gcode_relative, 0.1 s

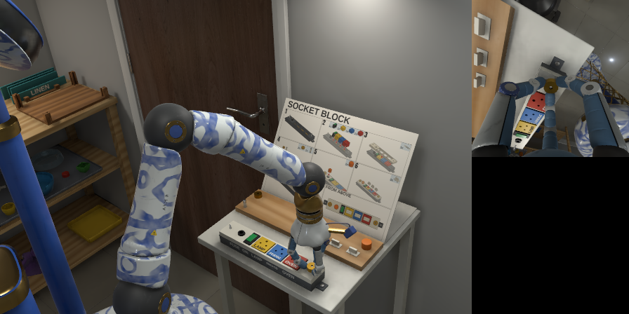R 469 -19 56, 2 0 -100, -98 -19 -2, 21, tips 0 -18 146, 17 9 146, -16 9 147. Base. Camera -102 -731 934, 41 75 -52, 84 -53 -10

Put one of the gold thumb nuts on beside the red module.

G91 G1 X0.0 Y0.4 Z0.2 A0.0 B0.0 C0.0 S24.2
M100 (thumb) 0.0 -2.4 0.3
M100 (index) 1.8 0.7 0.4
M100 (middle) -1.0 0.4 0.2
